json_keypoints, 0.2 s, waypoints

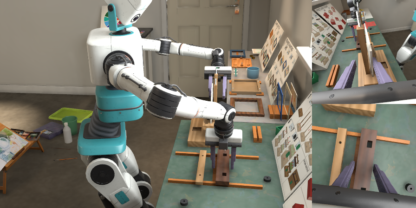R 417 -307 28, 8 24 -97, 96 -29 0, 59. L 489 57 168, -24 -83 -50, -96 27 0, 50. Base. Camera 62 -1485 796, 8 92 -38, 99 -11 -4
{"right": {"points": [407.5, -336.0, 143.8, 378.9, -295.6, 27.6, 454.4, -318.7, 27.8]}, "left": {"points": [517.1, 157.5, 227.4, 455.0, 67.0, 167.5, 522.4, 47.8, 167.6]}, "base": [0.0, 0.0, 0.000]}

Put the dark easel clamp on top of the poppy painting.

{"right": {"points": [407.5, -335.9, 144.1, 389.2, -298.5, 27.9, 444.3, -315.5, 28.1]}, "left": {"points": [516.7, 157.3, 227.2, 454.8, 66.7, 167.2, 522.3, 47.7, 167.3]}}
